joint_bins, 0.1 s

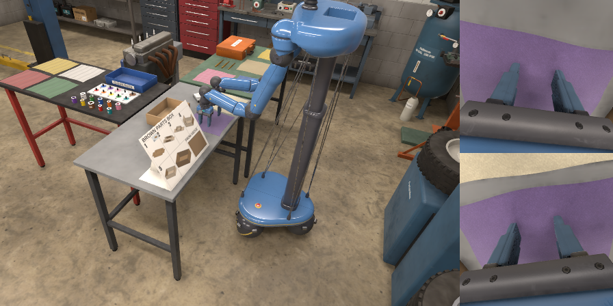R joints -30 23 74 0 -97 -60, 509 31 25, 0 0 -100, -100 0 0, 51. L joints -5 12 90 0 -101 -85, 508 178 25, 0 0 -100, 100 0 0, 50. Torso joints 755. Base. Camera -237 1626 1093, 28 -73 -62, -91 -40 6

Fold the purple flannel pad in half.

128 128 126 128 130 128 139 128 128 126 128 130 128 134 128 128 128 128
